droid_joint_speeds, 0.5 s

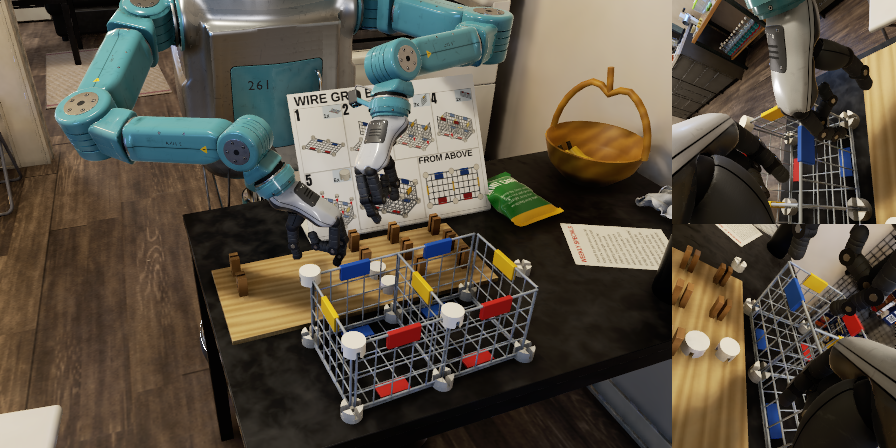R joints 80 29 -73 88 71 -58 1, 580 -59 118, 0 0 -100, 59 81 -1, 34, tips 15 13 125, 15 81 125, 6 44 74. L joints 100 26 -87 94 63 -66 20, 590 53 199, 16 23 -96, -67 74 7, 33, tips 14 -13 124, 15 -80 125, 6 -43 74. Torso joints 235. Camera 1319 -299 681, -79 29 -54, 34 94 0

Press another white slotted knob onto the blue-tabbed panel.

[-0.07, -0.60, -0.12, -0.50, -0.28, 0.13, 0.16, 0.65, 0.000, 0.000, 0.000, 0.000, 0.000, 0.000, 0.000, 0.000, 0.000, 0.07, 0.64, -0.14, 0.74, -0.24, -0.07, -0.09, 0.65, 0.002, 0.000, 0.002, 0.000, 0.000, 0.000, 0.000, 0.000, 0.000, -0.002]
